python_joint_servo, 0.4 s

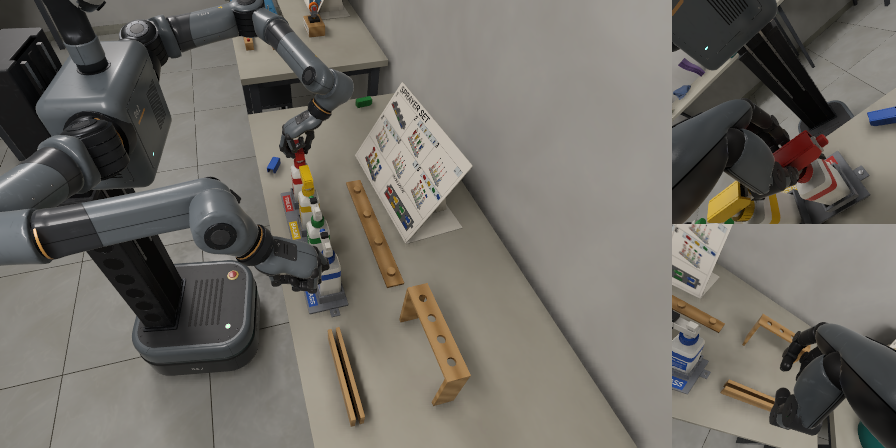R joints 99 128 -98 126 92 -52 20, 471 -469 1085, -1 0 -100, 100 -1 -1, 11, tips 17 27 107, 26 65 109, 6 44 74, -13 40 67. L joints 88 43 -79 90 132 -95 -107, 474 42 970, -1 -1 -100, 99 16 -1, 20, tips 16 -29 123, 25 -65 124, 6 -65 124, -14 -43 56. Torso joints 644. Base. Camera 505 -873 1720, 5 64 -76, 100 -8 0
right.servo_j([1.720, 2.238, -1.713, 2.207, 1.605, -0.913, 0.351])
right.gripper.move(0.011)
right.move_thumb(0.017, 0.027, 0.107)
right.move_index(0.026, 0.065, 0.109)
right.move_middle(0.006, 0.044, 0.074)
right.move_ring(-0.013, 0.040, 0.067)
left.servo_j([1.536, 0.748, -1.386, 1.572, 2.300, -1.653, -1.866])
left.gripper.move(0.020)
left.move_thumb(0.016, -0.029, 0.123)
left.move_index(0.025, -0.065, 0.124)
left.move_middle(0.006, -0.065, 0.124)
left.move_ring(-0.014, -0.043, 0.056)
torso.move(0.644)
base.move(0.000, 0.000, 0.000)

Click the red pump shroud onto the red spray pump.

right.move_index(0.025, 0.065, 0.109)
left.servo_j([1.535, 0.747, -1.387, 1.571, 2.299, -1.653, -1.867])
left.gripper.move(0.024)
left.move_thumb(0.017, -0.026, 0.123)
left.move_index(0.025, -0.068, 0.124)
left.move_middle(0.006, -0.068, 0.124)
left.move_ring(-0.013, -0.043, 0.056)
